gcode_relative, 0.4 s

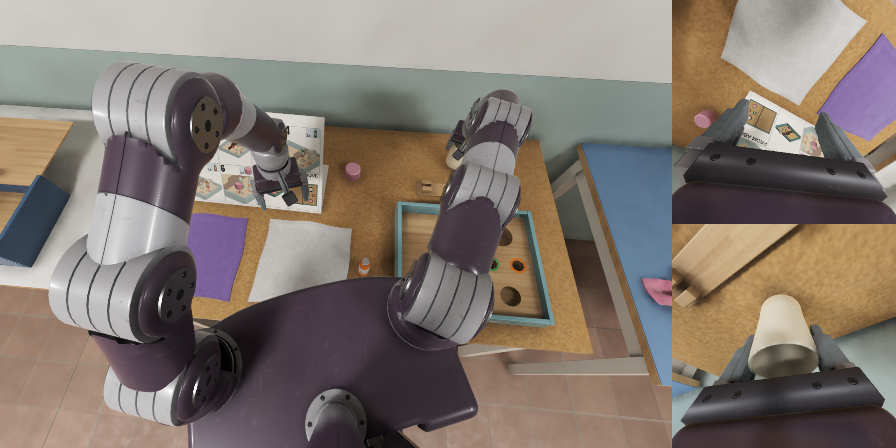R 534 -574 86, 23 -19 -96, 63 78 0, 71. L 415 7 217, 0 0 -100, 0 100 0, 94. Base. Camera 5 -19 872, 43 -11 -90, -25 -97 0

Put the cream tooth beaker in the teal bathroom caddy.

T1 G91 G1 X-82.0 Y-4.4 Z32.2 A-0.1 B0.1 C-6.0 S61.1
T2 G91 G1 X-0.3 Y0.3 Z0.1
